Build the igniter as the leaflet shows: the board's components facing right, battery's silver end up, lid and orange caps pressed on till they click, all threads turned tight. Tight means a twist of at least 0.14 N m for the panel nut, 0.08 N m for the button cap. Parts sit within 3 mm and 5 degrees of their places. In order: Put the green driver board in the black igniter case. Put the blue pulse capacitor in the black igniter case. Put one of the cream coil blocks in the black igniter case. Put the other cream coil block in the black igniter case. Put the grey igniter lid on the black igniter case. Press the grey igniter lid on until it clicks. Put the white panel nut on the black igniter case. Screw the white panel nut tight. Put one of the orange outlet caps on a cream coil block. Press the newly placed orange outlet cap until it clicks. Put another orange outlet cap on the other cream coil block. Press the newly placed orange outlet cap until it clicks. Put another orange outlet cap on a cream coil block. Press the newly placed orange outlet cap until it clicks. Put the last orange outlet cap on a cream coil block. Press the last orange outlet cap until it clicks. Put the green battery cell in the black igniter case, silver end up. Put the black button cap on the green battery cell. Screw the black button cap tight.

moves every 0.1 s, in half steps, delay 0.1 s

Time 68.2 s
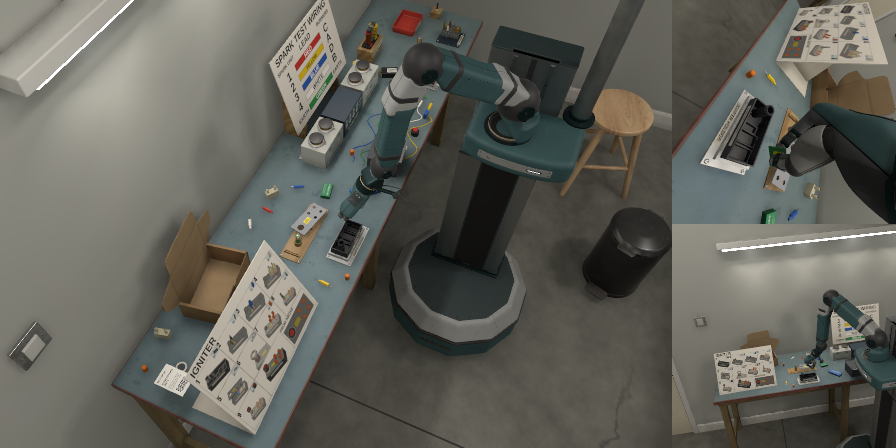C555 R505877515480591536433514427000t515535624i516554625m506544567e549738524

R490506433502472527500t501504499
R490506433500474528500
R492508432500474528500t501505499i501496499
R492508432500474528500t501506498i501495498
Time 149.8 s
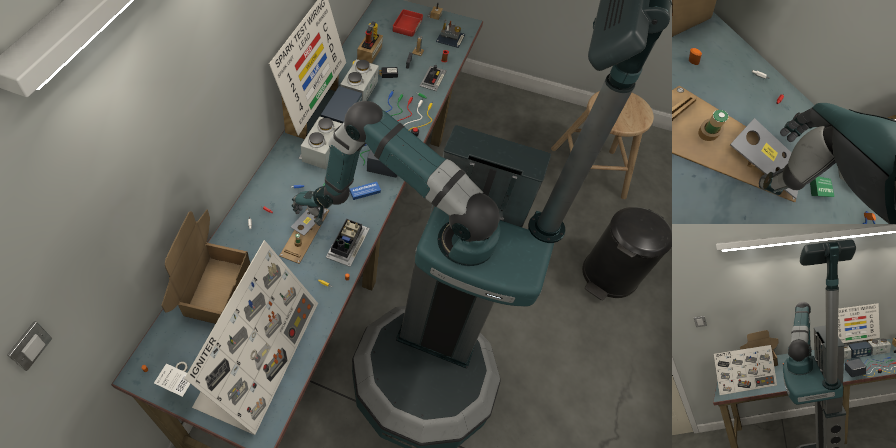C555 R473897530503600504419500559067t515506624i521588625m504588625e514759501

hold
hold
Rt500505500i500495500m500495500
hold
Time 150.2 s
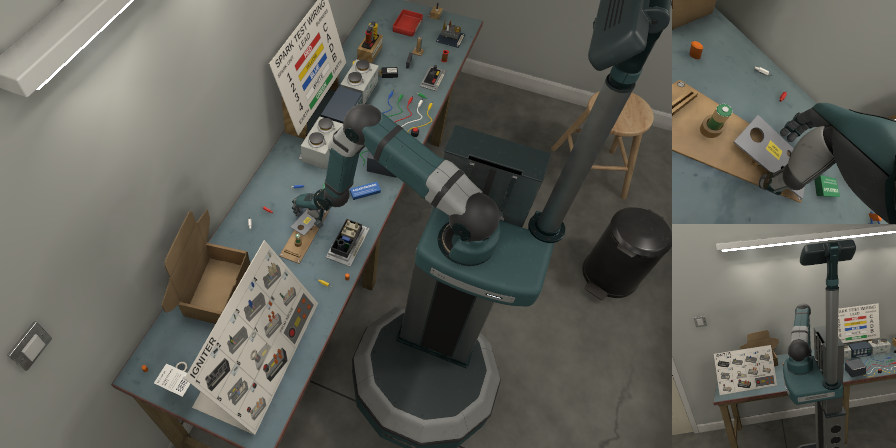C555 R473899530503600504419500559066t515506624i521587625m504587625e513760501

Ri500495500m500495500
Rt500504500i500495500m500495500
Rt500504500i500495500m500495500
Rt500504500i500495500m500495500
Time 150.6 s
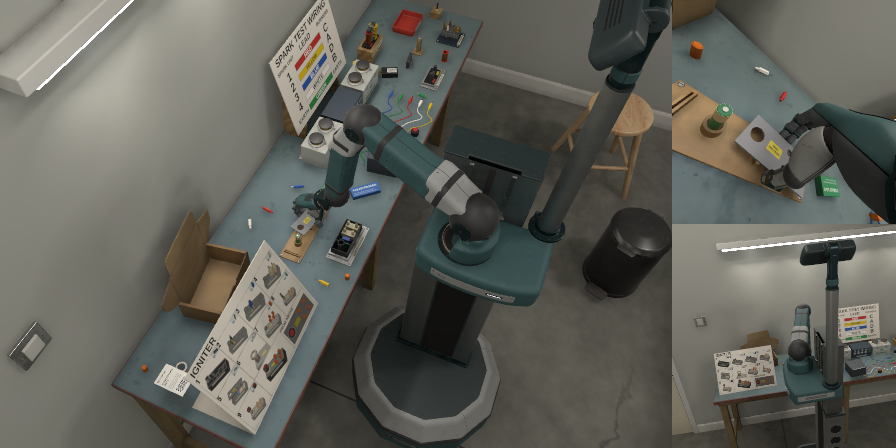C555 R473899530503600504419500559054t515511624i521581625m504581625e513760501

Rt500499500i501500500m500499500
Rt500505500i500498500
Rt501510499i500495499m500498499
Rt501515498i499492499m500496499
Rt501513499
Rt500514498i500490499m500494499
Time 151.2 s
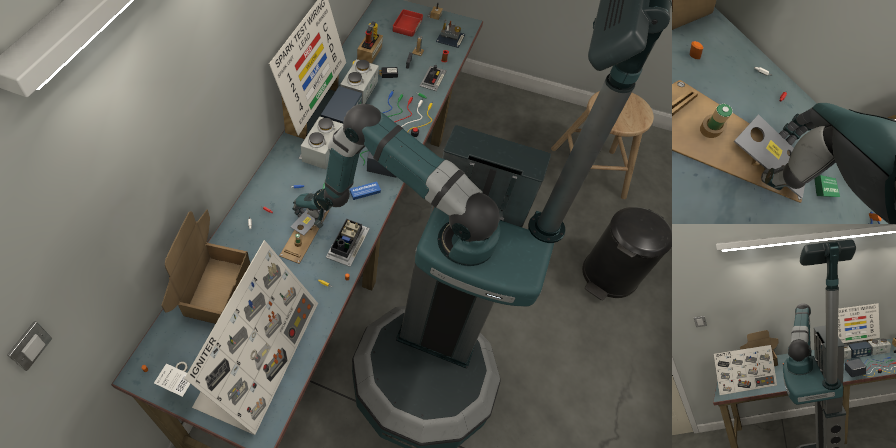C555 R473899530503600504419500559051t515513624i521580625m504580625e513760501

hold
hold
R500488500
R500478500
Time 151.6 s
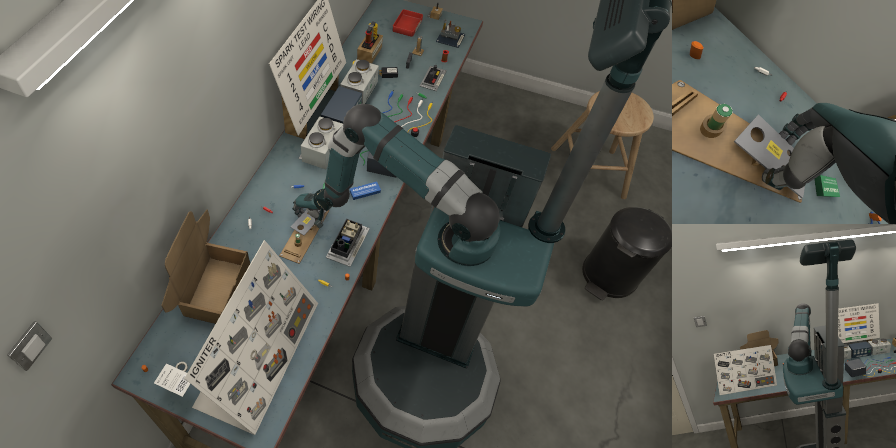C555 R473898530503600504419500559051t515513624i521579625m504580625e514759501

R500474500
R500476500
R500484500
hold
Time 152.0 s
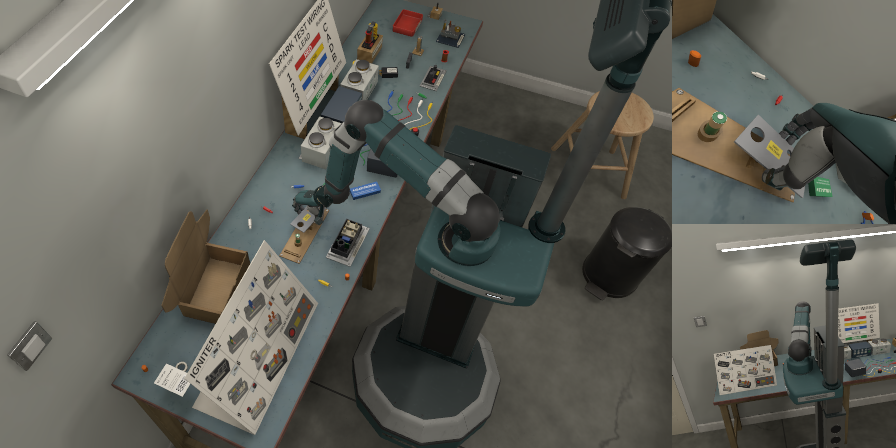C555 R473893530503600504419500559051t515513624i521579625m504579625e515755500

hold
hold
R501500502 B496500500
B483500500
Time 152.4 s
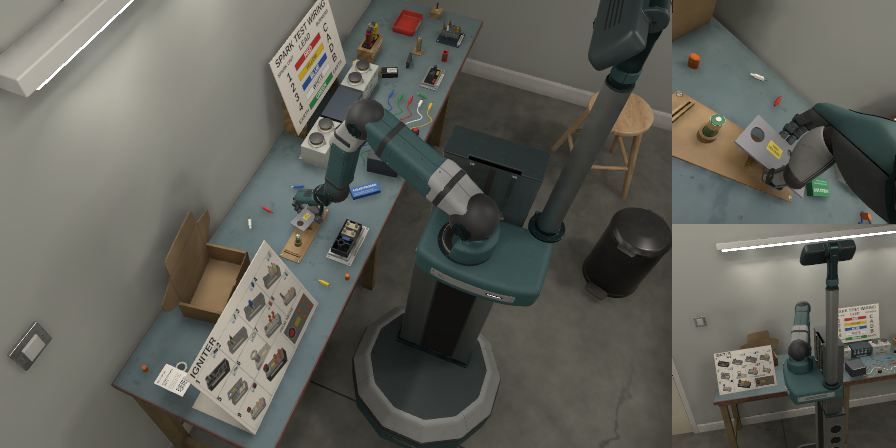C555 R473893530503600504419500559051t515513624i521579625m504579625e515755500

B468500497
Rt502514499i499491499 B456501490
B453501488
B458501490
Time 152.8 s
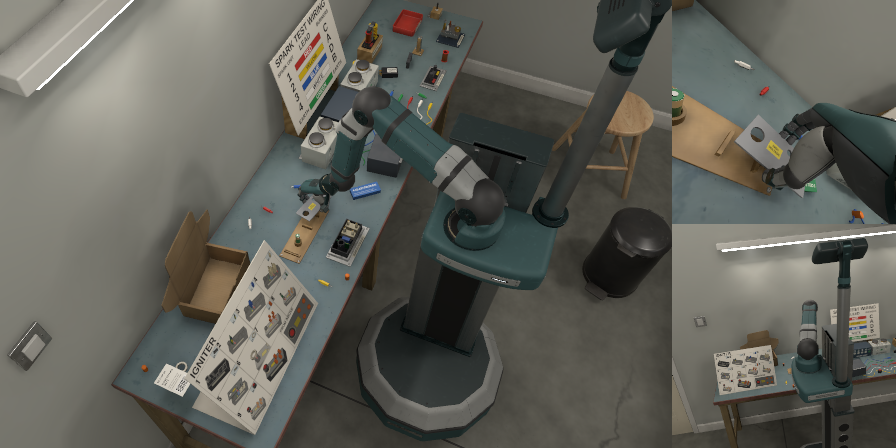C555 R480893546503600504419500558051t515513624i521579625m504579625e521755515

B471501492
hold
hold
hold
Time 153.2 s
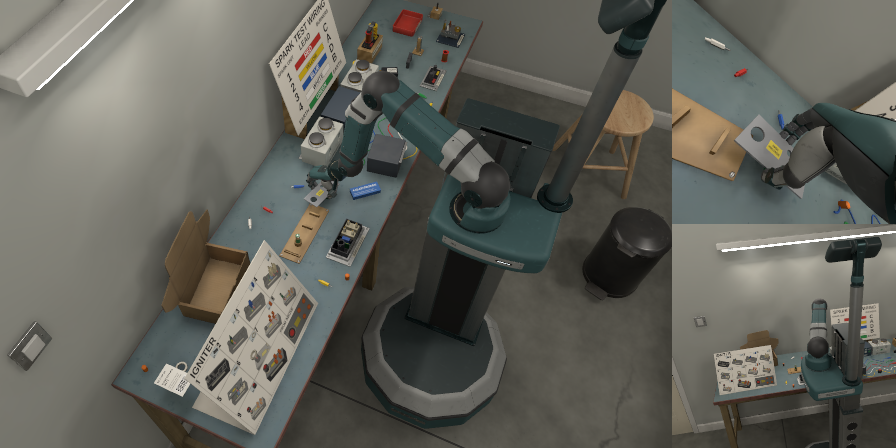C555 R484893554503600504420500560051t516513624i521579625m504579625e525755523

hold
hold
hold
Rt500514498
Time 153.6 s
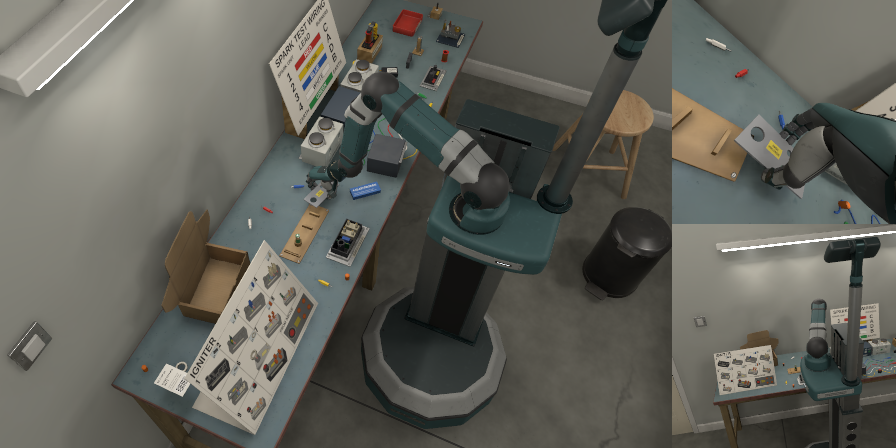C555 R484893554503600504420500560051t516513624i521579625m504579625e524755523

hold
hold
R510490481500498500500 B500500500
R519482460500496500500
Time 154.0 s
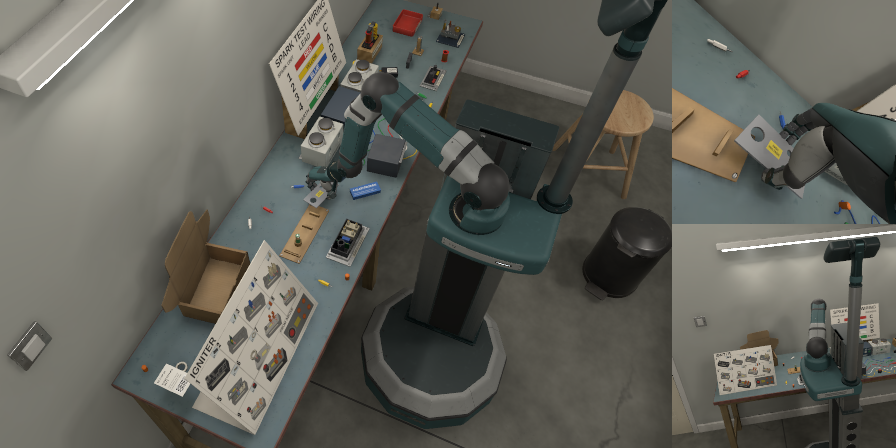C555 R484892552503600504419500559051t515513624i521579625m504579625e524754522

R529474439500494500500
R535472426500492500500
R540474417500490500500
R540480413500488500500
